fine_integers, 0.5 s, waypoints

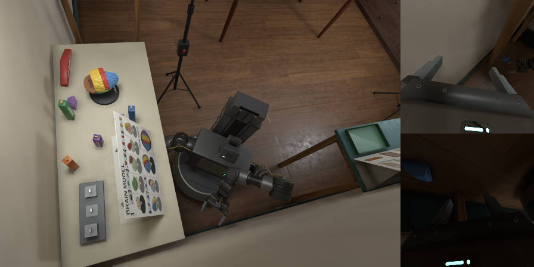R 468 -257 133, 12 52 -85, -97 24 0, 72. L 413 59 630, 71 0 -71, -31 -90 -32, 110. Base. Camera 610 -240 1955, -43 5 -90, -34 92 21
46777,-25696,13349,-16416,20978,4770,7193,41277,5948,63039,-26761,6259,-11121,11000,0,0,0

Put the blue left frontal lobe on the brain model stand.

56658,-35816,9205,-16343,21056,4662,7793,41286,5948,63028,-26760,6258,-11118,11000,-4,0,3
